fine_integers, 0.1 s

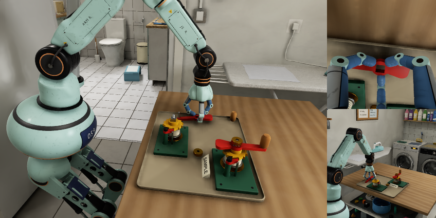R 487 58 17, 1 0 -100, 92 -39 0, 30, tips 0 -21 132, 15 8 132, -28 15 133. Base. Camera 437 -735 479, -10 87 -48, 99 13 2
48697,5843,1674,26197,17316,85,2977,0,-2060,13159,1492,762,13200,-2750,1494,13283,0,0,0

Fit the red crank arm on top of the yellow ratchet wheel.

47525,4070,5474,24421,19751,87,1505,0,-1671,12923,744,421,12714,-1850,1094,12883,-10,4,0
